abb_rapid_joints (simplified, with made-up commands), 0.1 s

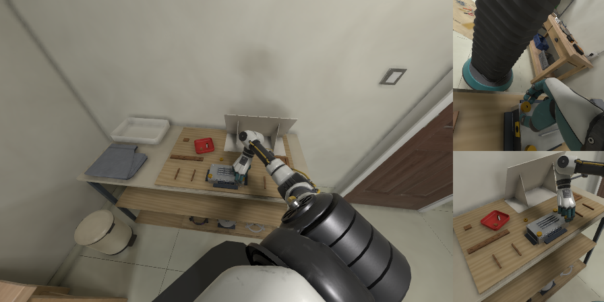R joints 15 40 77 74 -107 -105, 360 -413 80, 0 0 -100, -23 97 0, 31, tips 15 24 124, 24 69 125, 6 69 126, -10 40 66, -21 39 60. Torso joints 456. Base. Head -39 45. Camera 54 -57 760, 55 -44 -71, -63 -78 0
MoveAbsJ [15.2,40.0,76.7,74.1,-106.9,-105.0], v10, fine, tool0;
g_MoveTo 30.6;
Set_thumb [14.7,23.6,124.2];
Set_index [23.8,69.3,125.3];
Set_middle [5.8,69.2,125.6];
Set_ring [-9.7,39.8,66.0];
Set_little [-21.2,38.7,59.7];
Set_torso [455.8];
Set_base [0.0,0.0,0.0];
Set_head [-39.0,45.4];

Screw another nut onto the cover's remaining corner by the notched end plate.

MoveAbsJ [14.8,40.3,77.1,74.7,-106.3,-104.2], v30, fine, tool0;
g_MoveTo 20.3;
Set_thumb [14.7,28.5,124.2];
Set_index [23.8,64.5,125.3];
Set_middle [5.8,63.5,125.6];
Set_ring [-9.7,39.8,65.9];
Set_little [-20.9,38.7,59.7];
